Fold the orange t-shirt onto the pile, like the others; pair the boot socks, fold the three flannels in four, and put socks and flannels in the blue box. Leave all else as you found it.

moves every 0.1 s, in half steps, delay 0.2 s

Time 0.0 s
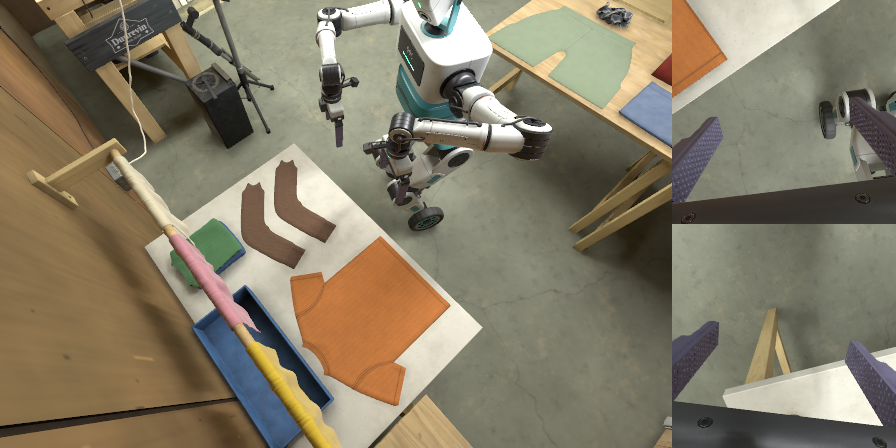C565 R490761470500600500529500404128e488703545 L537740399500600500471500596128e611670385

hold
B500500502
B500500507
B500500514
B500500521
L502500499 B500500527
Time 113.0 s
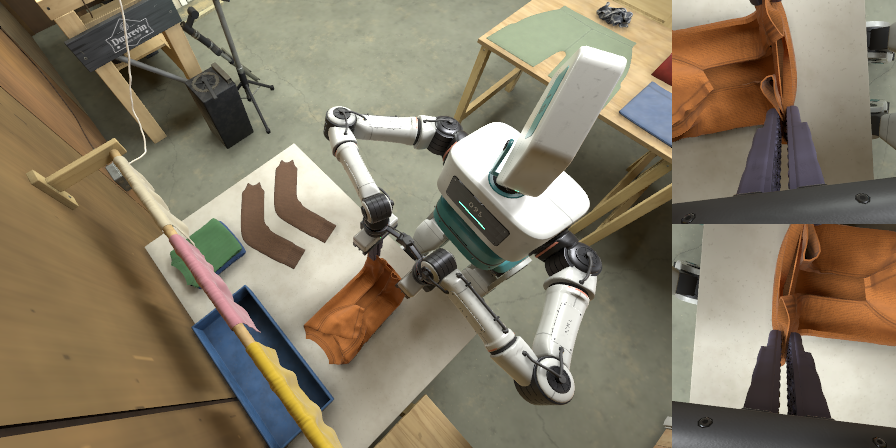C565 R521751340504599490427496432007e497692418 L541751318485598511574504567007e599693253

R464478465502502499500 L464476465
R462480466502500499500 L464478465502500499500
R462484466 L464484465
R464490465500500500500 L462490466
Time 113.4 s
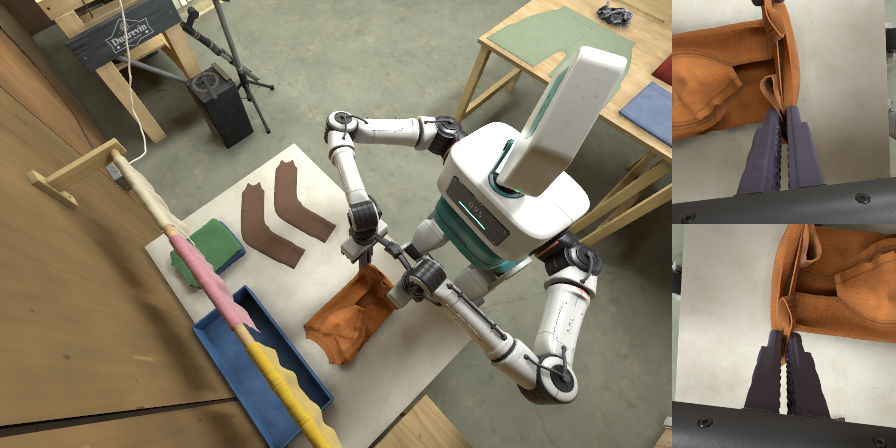C565 R514745333506600492426499433007e498690411 L533745311486598513574502568007e599691253

R464498465 L462498466
R462504466 L464504465
R461508464498500504500 L464508465497500502500
R463514463 L462512466
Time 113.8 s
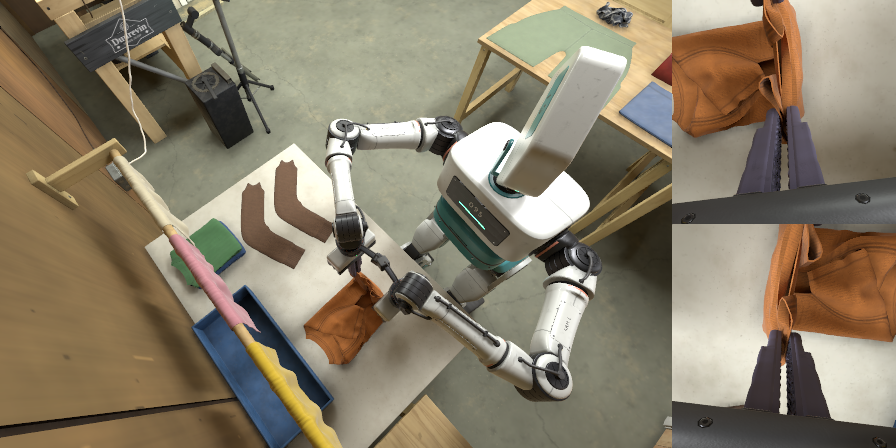C565 R507743326507600493426500432007e499689404 L526742304487598513574501568007e597691255

R461518464495500504500 L461518464497500502500e492504506
R461522464495500504500 L463522463496500505500
R464524465496500505500 L464522465496500505500
R467524465496500505500 L465524466496498505500
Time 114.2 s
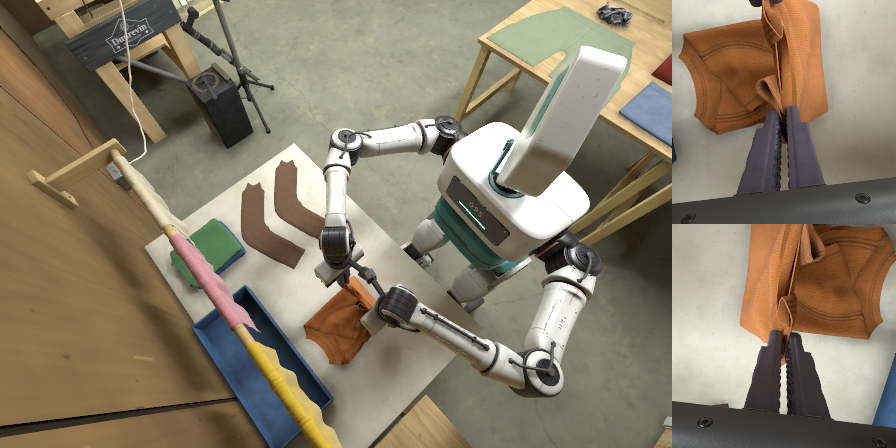C565 R497745317505600491426498432007e501691397 L517745295486598512574502568007e594692256

R466526468 L466526468
R467528469495500504500 L469528468495500504500
R469530471495500506500 L470530470494500505500
R470532473493500508500 L470534473493500508500
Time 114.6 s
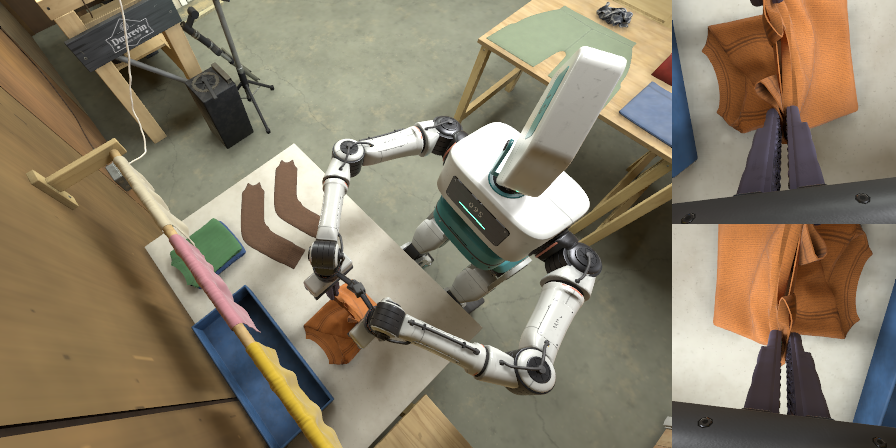C565 R489751310502599489427494432007e502694390 L509750288483598510573506568007e592695257

R474536475493500508500 L472538473493500508500
R474542475493500508500 L474540475493500508500
R475544476493502508500 L476542478493500508500e496516501
R476544478493502508500 L478544477493500508500e496514501
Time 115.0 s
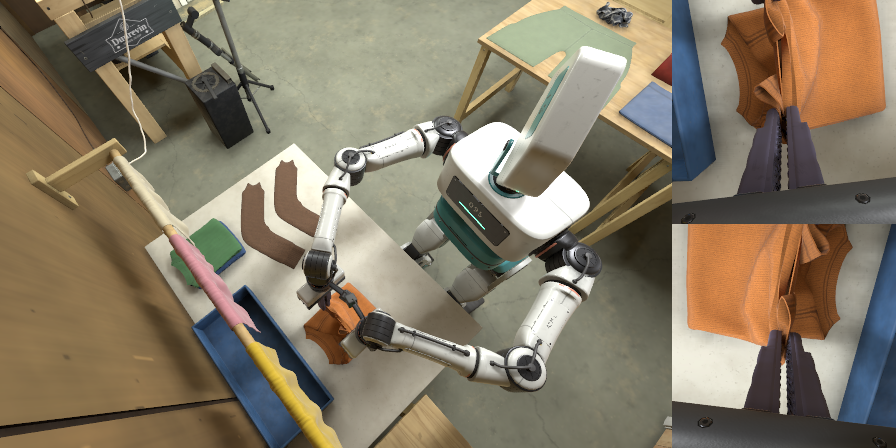C565 R483758304498599485427488433007e504698386 L503758281479598505573512567007e590699258

R480544480493500508500 L480544480495500506500
R481546482495500506500 L481544482495500506500
R484542485495500506500 L484542485495500506500
R487536490495500506500 L488536487495500506500
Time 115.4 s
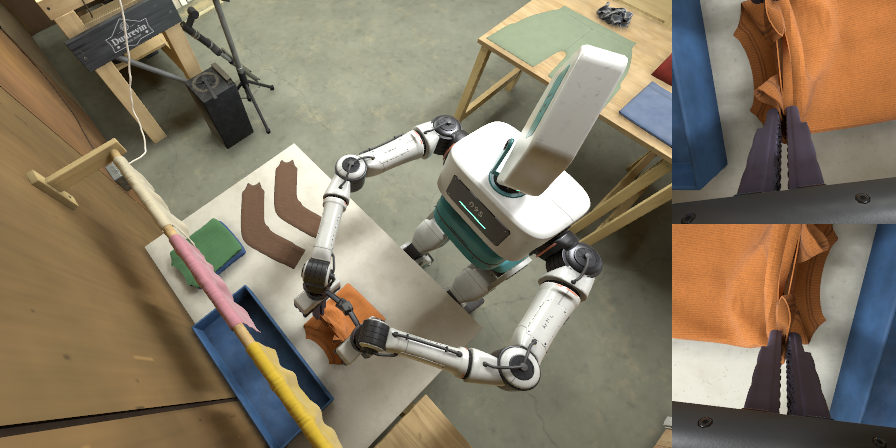C565 R478768299493598480427481434007e504703384 L498767276474597501572519566007e589703259

R492526493 L491526492
R495516496498500501500 L495516496
R498506497498500501500 L499508498498500501500
hold
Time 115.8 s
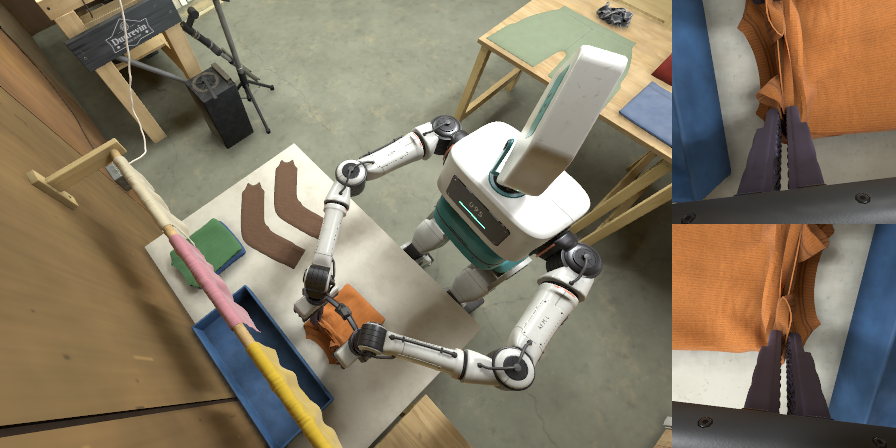C565 R475776296489597477428477434007e505707383 L495775274470595498572524566007e589707259

R500500500
hold
hold
hold
hold
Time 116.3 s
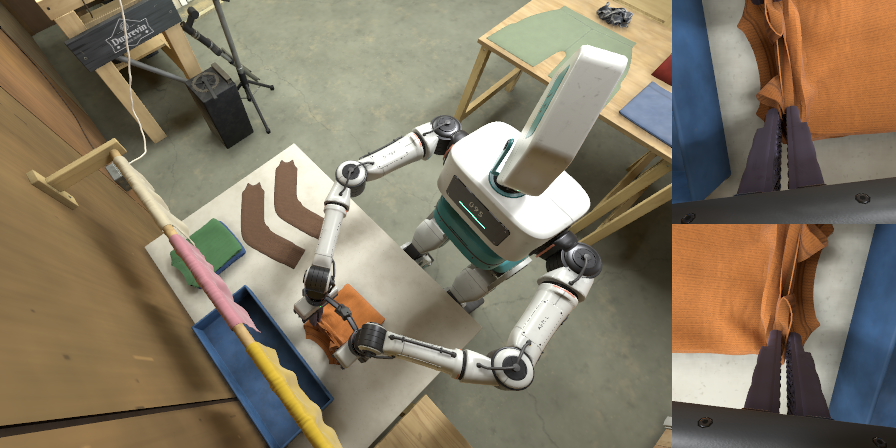C565 R475777296489597477428476434007e505707383 L495776273470595497571524566007e589708259

hold
R499502498 L499502498502500499500
R499504498 L499506498
R498508497 L497510500503500498500
R498508497500498500505 L495512496505500496500
R498506497 L495508494
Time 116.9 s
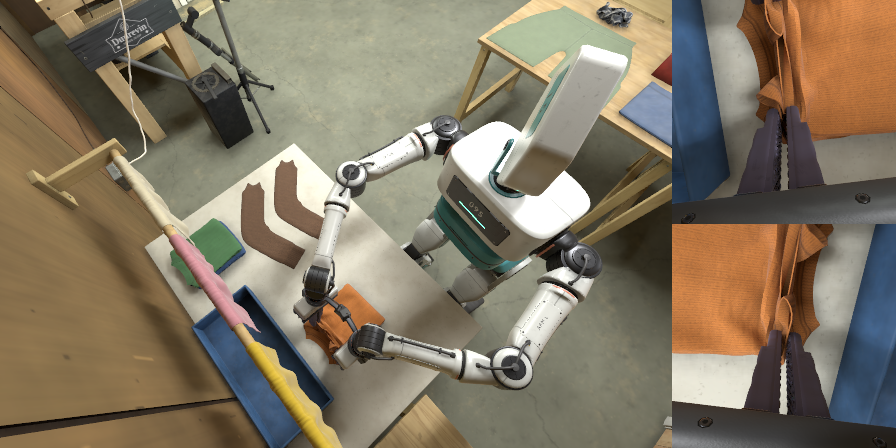C565 R474777296489597477428476435007e505708383 L495777273471596498572523566007e588708259

R495504496500500500511 L496504495502500499510
R495502496 L495502496
R496502495 L495502496500500500511
R498500497 L498500497
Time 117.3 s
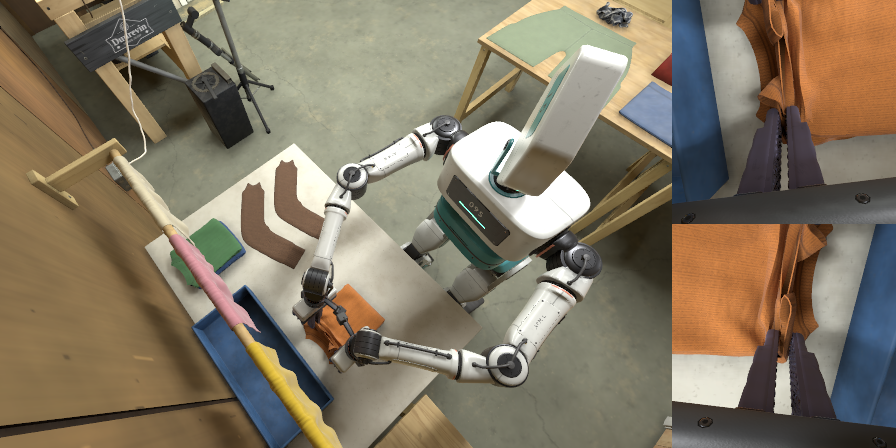C565 R474779295489597477429476434018e505709382 L494779272472596501572520567007e587709260

hold
R499500498
R499500498
L499500498
